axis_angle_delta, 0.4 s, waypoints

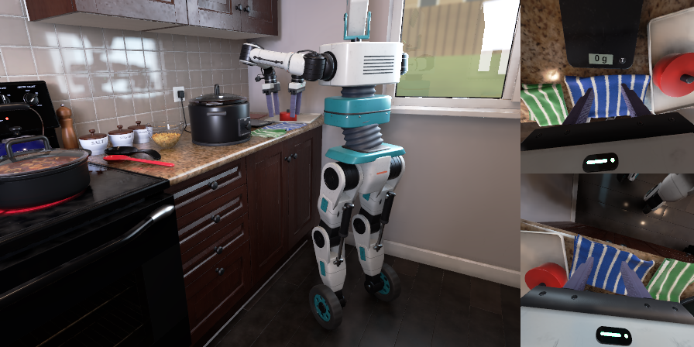R 420 78 989, 12 2 -99, -58 81 -6, 65. L 514 152 986, -6 -8 -100, 56 -83 3, 66. Base. Camera -1060 1061 1226, 85 -43 -31, -47 -88 -3

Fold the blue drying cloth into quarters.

right position: -0.3 1.7 -1.5; rotation: 0.34 0.24 -0.91 7.1
left position: 0.1 -0.3 -1.2; rotation: 0.22 0.32 -0.92 5.3
base: 0.0 0.0 0.0
